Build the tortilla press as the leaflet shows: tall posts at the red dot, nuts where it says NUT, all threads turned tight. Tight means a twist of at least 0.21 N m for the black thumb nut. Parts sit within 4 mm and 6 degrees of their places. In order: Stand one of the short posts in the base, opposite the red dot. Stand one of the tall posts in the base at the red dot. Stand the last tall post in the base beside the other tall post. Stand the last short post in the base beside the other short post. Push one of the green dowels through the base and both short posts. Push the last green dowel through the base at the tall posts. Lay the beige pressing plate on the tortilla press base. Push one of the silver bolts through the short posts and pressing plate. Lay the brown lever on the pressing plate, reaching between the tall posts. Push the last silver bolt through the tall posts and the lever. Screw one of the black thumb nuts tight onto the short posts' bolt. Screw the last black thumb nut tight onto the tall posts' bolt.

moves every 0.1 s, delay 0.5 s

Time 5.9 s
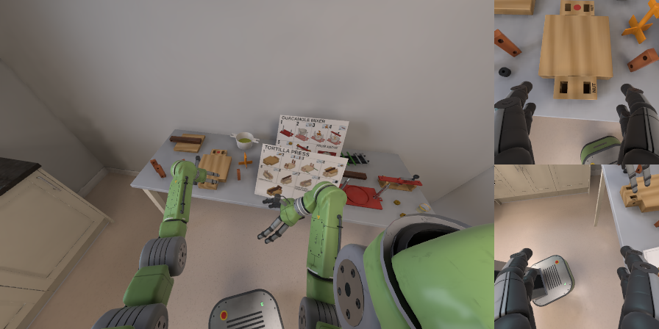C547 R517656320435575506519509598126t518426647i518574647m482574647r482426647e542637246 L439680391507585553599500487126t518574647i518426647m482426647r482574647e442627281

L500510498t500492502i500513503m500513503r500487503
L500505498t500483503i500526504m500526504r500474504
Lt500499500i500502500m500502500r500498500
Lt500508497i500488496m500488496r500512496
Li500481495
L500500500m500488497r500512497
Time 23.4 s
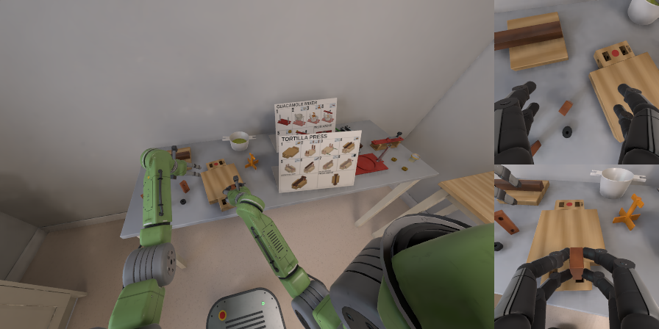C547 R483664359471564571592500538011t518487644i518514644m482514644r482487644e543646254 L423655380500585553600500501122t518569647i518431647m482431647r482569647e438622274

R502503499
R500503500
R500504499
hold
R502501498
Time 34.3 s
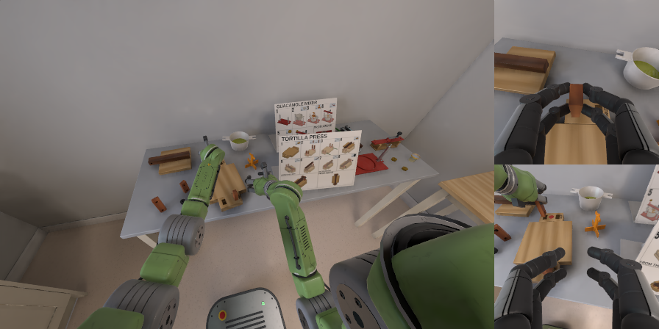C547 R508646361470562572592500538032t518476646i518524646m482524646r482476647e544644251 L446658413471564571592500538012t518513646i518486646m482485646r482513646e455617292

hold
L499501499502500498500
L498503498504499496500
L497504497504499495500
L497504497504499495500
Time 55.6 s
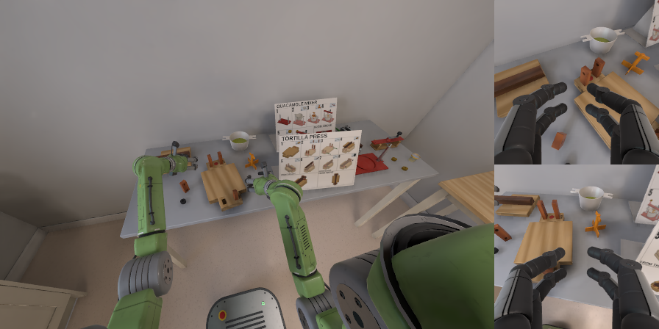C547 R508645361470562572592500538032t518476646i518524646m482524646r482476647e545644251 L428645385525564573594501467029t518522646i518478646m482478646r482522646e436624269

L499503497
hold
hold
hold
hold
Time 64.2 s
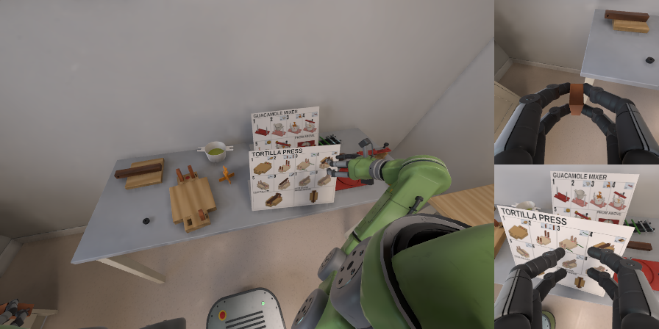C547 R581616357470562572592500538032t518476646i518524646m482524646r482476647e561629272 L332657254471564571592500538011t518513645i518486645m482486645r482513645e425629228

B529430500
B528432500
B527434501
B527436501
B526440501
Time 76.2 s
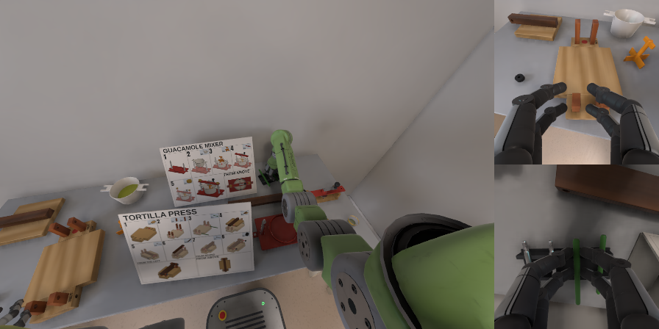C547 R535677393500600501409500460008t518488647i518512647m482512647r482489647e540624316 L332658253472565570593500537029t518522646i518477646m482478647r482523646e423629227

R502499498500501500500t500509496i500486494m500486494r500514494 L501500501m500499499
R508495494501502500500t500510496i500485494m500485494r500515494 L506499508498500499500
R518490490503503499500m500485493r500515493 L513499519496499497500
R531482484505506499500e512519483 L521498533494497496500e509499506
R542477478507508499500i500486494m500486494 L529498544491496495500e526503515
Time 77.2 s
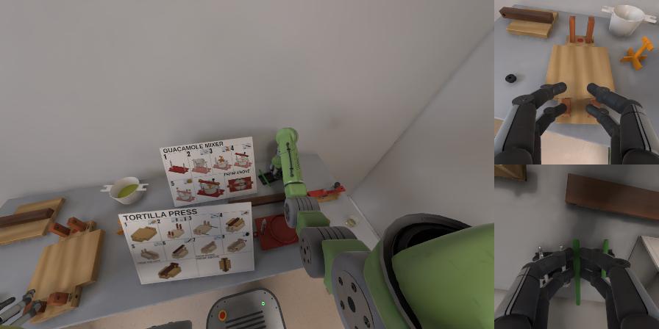C547 R542670390501600505407503464005t518490646i518510646m482511646r482490646e544628312 L336658261473570566592499539029t518522646i518477646m482477646r482523646e428629230

R555469470509510500500i500491496m500491496 L529499548491495495500
R556469470509510500500t500506497r500509496 L522498535493497496500
R555469471509511501500 L515499523496498497500
R550472473508510501500 L507499511
R543475476507508501500t500508497i500489496m500489496r500512495 L502499503500500500500
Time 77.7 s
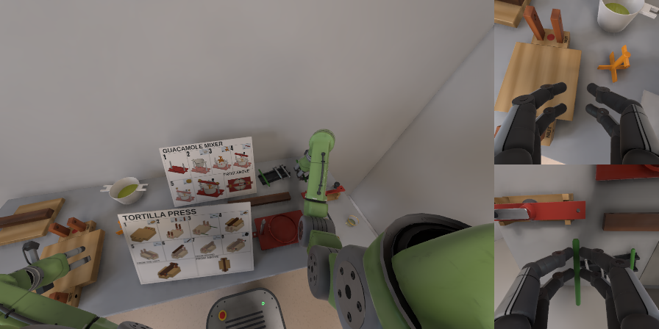C547 R569656376504598521402507484005t518489646i518510646m482511646r482490646e553635298 L354658290476585546588499548029t518522646i518477646m482477646r482523646e438628236

R532482482506506501500t500510496i500487494m500486494r500514494
R521488488504504501500i500486494m500485494r500515494
R510494494502502500500m500486494
Rt500509496i500487494m500487494r500513494
Rt500508497i500489495m500488495r500512495
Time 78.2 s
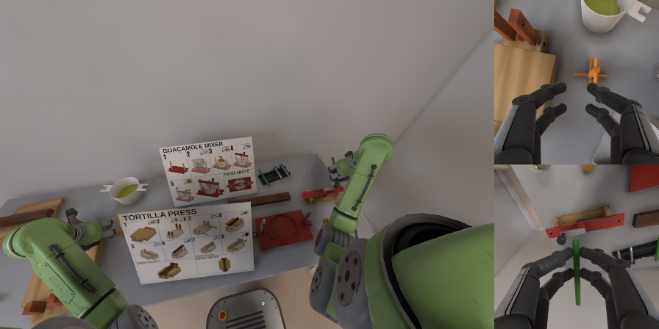C547 R598640361508593536400507503005t518489646i518510646m482511646r482489646e564633289 L365658307479591535585500553029t518522646i518477646m482477646r482523646e436625241

Rt500507497i500490496m500490496r500511495
L500500498
Rt500506497i500491496m500491496r500510496
Rr500509496 L500500498
R499499498i500492497 L499500498
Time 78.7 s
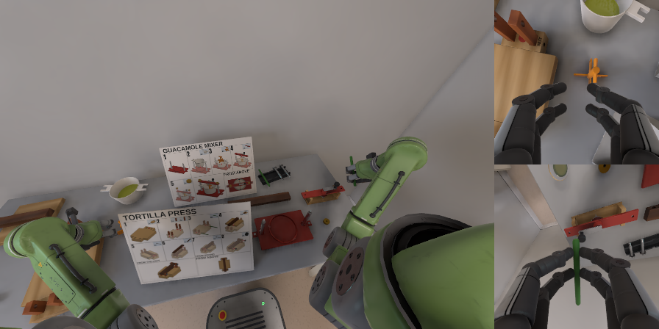C547 R608635356509590542401505510005t518490646i518510646m482511646r482490646e569632287 L365658307478591535585500553029t518522646i518477646m482477646r482523646e436625241

Rt500507497i500491496m500490496r500510496
Rt500509496i500488495m500488495r500513494
Ri500487495m500487494r500514494
hold
Rt500509496 B499502500
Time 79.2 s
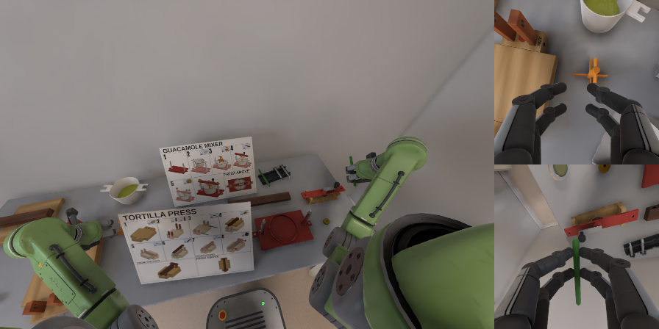C547 R608635356509590542401505510005t518489646i518510646m482511646r482490646e569632287 L365658307478591535585500553029t518522646i518477646m482477646r482523646e436625241

B496507500
B492515500
B488524500
L496501496500500499500 B483531500
B479538500
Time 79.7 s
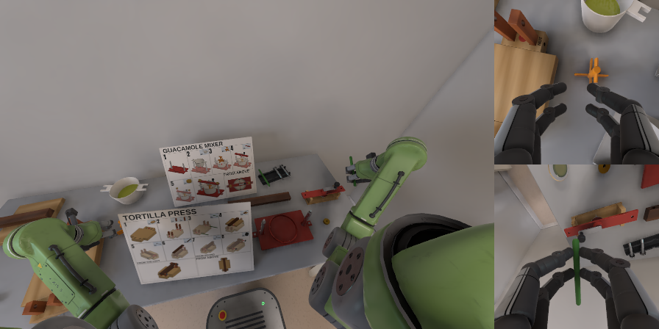C547 R608635356509591542401505510005t518489646i518510646m482511646r482490646e568632286 L365658307478591535585500553029t518522646i518477646m482477646r482523646e436625241

B476544500
B474550500
L500500499 B471554500
B469558500
B468561500
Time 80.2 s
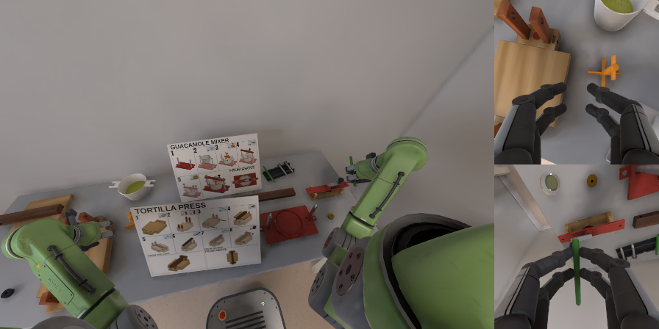C547 R607635355509591541401505510005t518489646i518510646m482511646r482490646e569632287 L364658306479591534585500553029t518522646i518477646m482477646r482523646e437625241

B467563500
B466564500
B466564500
B467561500
B468559500
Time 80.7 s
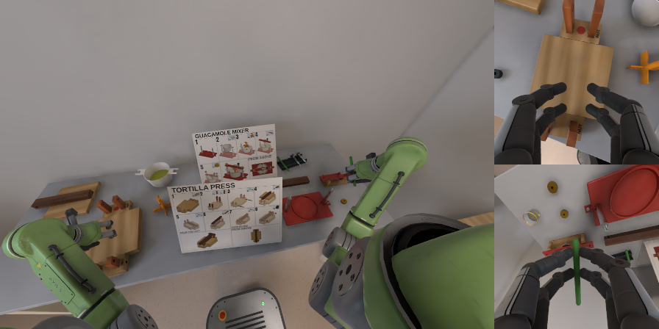C547 R607635356509591541401505510005t518489646i518510646m482511646r482490646e571632288 L364658306479591534585500553029t518522646i518477646m482477646r482523646e439625243

B470556500
B473552500
B475546500
B478540500
B482533500
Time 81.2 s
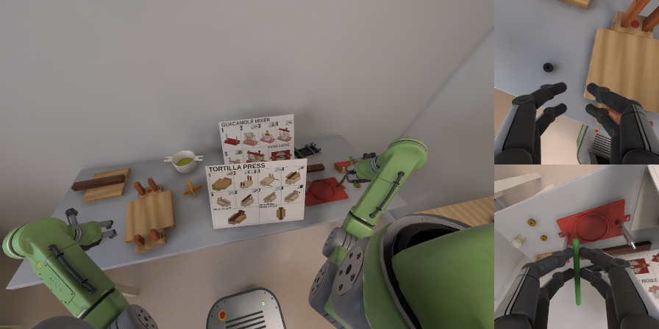C547 R608634356509590542401506510005t518489646i518510646m482511646r482490646e572632289 L365658307479591535585500553029t518522646i518477646m482477646r482523646e440625244

B487526500
B491518500
B495510500
hold
hold
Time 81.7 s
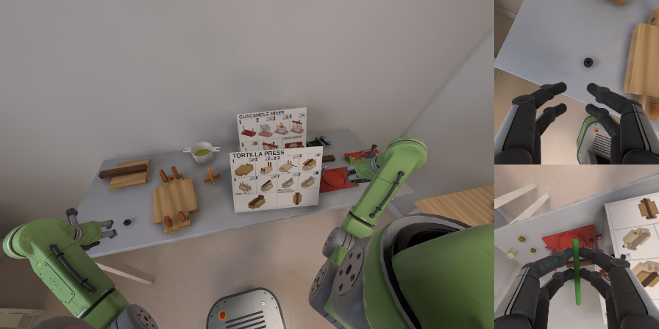C547 R608634356509590542401506510005t518489646i518510646m482511646r482490646e571632289 L365659307479591535585499553029t518522646i518477646m482477646r482523646e439625243

hold
hold
hold
hold
hold
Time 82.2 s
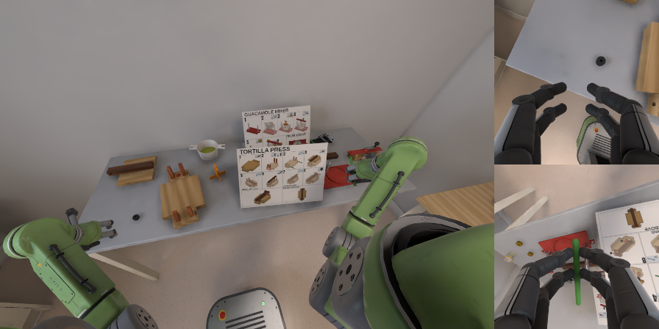C547 R608634356509590542401506510005t518489646i518510646m482511646r482490646e569632287 L365658307479591535585500553029t518522646i518477646m482477646r482523646e437625241

hold
hold
R490500499499498499500 L507501506500502500500
R477499498498495498500 L514502514500505500500
R461499497497491497500 L523504523500508500500
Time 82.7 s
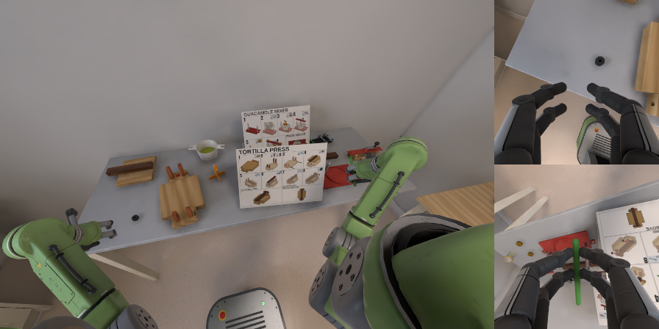C547 R608634356509590542401506510005t518489646i518510646m482511646r482490646e569632287 L365658306479591534585500553029t518522646i518477646m482477646r482523646e436625241

R449499497496488495500 L530506531500511500500
R439499497495484494500 L537508538500513499500
R433499497495482494500 L542508543500515499500
R431499497494479494500 L544508546500516500500
R431500497493476494500 L545509545501516500500
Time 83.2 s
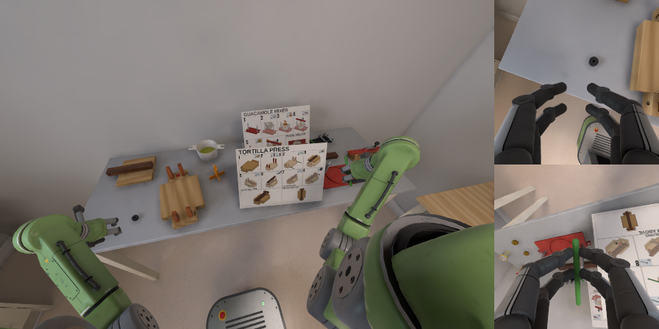C547 R601635356509591540400508505005t518489646i518510646m482511646r482490646e565632285 L368659311480592535587500549029t518522646i518477646m482477646r482523646e436625241

R431500497491472493500 L542508542502514500500
R432500498491468492500 L537508537501513499500
R434499498490465493500 L526511528501510499500
R436501497490463494500 L517518518501506500500
R437506497490462495500 L508523509501503500500
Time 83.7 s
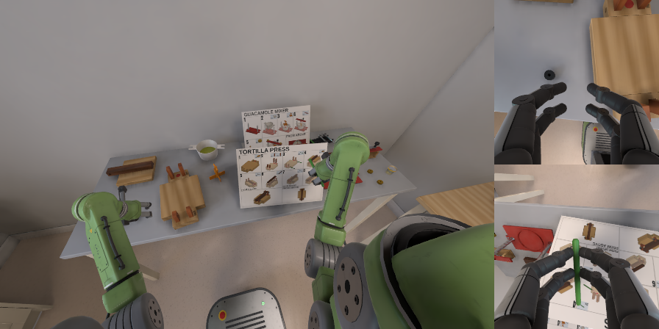C547 R568634355508594534406518472005t518489646i518510646m482511646r482490646e551628278 L390663333489592538597501525029t518522646i518477646m482477646r482523646e438625246

R437512497490462495500 L502523503
R437520498491465497500 L500518500
R437527498492468498500m500488495r500513494e480504514 L500512499
R440533498494472499500e480505511 L500506499
R442538498495476500500e481505509 Lm500500501
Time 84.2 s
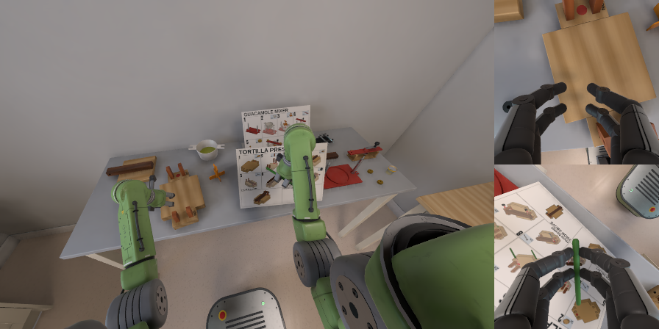C547 R533635353505598521442520421005t518489646i518510646m482511646r482490646e541617276 L405671348496592540600501508029t518522646i518477646m482477646r482523646e438626253

R444542499496479501500e480510511 Lr500501501e500501500
R445544499496481501500
R447545499496482502500
R448544499497483502500 Lr500501501
R454543498498486502500 Lm500499501
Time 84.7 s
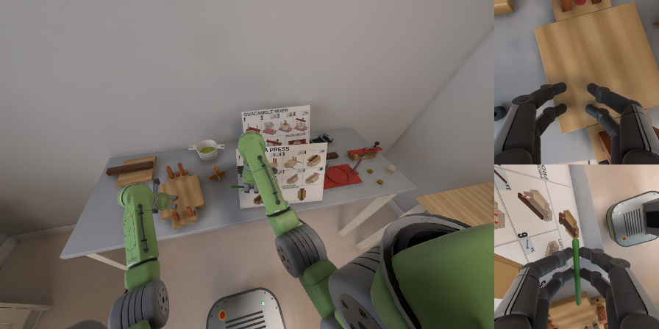C547 R501648352503600508496508400005t518489646i518510646m482511646r482490646e531615282 L405676349497591541600500508029t518522646i518477646m482477646r482522646e438629254

R463539497499489502500 Lr500500502
R476532497499494502500 Lm500499502
R487522498500498501500
R495512499 Lm500498501
hold
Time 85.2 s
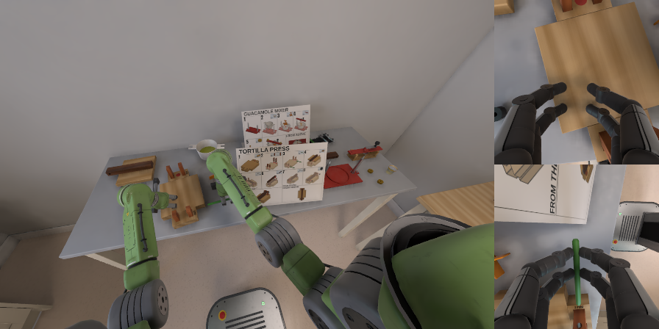C547 R473671351501600501529500404005t518489646i518510646m482511646r482490646e519620289 L405676349497591541600500508029t518522646i518477646m482478646r482523646e438628254

R500500500
hold
Lm500498501
Lm500497501
R500500501
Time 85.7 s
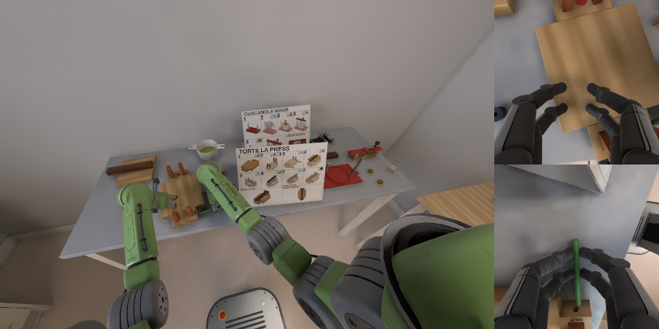C547 R463683350501600500537499407005t518489646i518510646m482511646r482490646e513623291 L405676349497591541600500508029t518522646i518477646m482478647r482523647e438628254

R501500501
Lr500501500
Lm500497500
hold
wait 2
R497497500500501501500 Lm500497501r500501501
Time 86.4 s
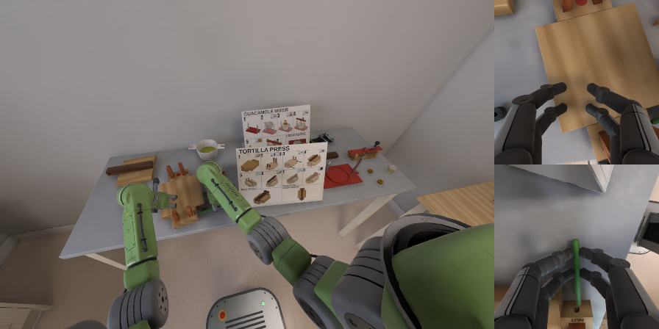C547 R463683350500600500537500407005t518489646i518510646m482511646r482490646e513623291 L405676349497591541600500508029t518522646i518477646m482478647r482523647e438628254

R494495500
R493496499
R495499498
R496501498
R497501498 Lm500497502
R497502498
R497502498 Lm500496502r500502502
